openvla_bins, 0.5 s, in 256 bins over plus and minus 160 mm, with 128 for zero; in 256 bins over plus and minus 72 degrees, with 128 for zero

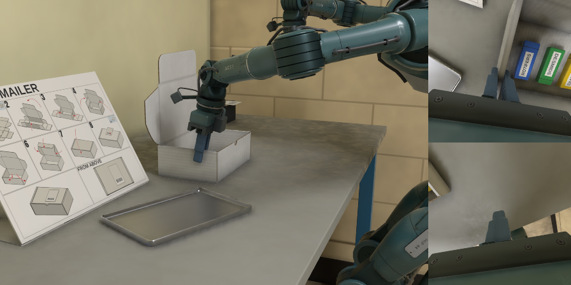R 236 -206 1611, 4 95 31, 56 -28 78, 0. L -35 34 1336, -19 93 32, 39 -22 89, 9. Base. Camera 416, 0 -97 -24

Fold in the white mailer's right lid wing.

137 114 154 109 196 149 131 188 106 160 128 128 128 1 128 128 128
